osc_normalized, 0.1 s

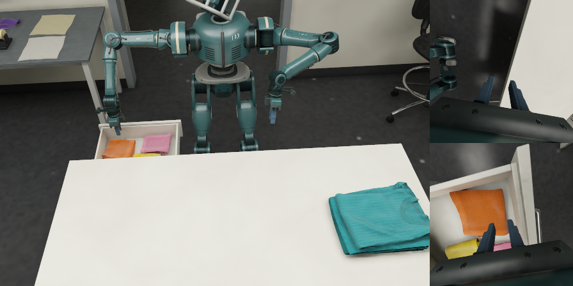R 236 -574 737, -1 -1 -100, -100 1 1, 27. L 417 214 931, 25 -9 -96, 97 -2 26, 33. Base. Camera 1889 -54 2281, -70 0 -71, 3 100 -4

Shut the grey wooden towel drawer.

[0.002, -0.001, 0.058, 0.000, 0.000, 0.000, 0.52, 0.000, 0.000, 0.000, 0.000, 0.000, 0.000, 0.40, 0.000, 0.000, 0.000]
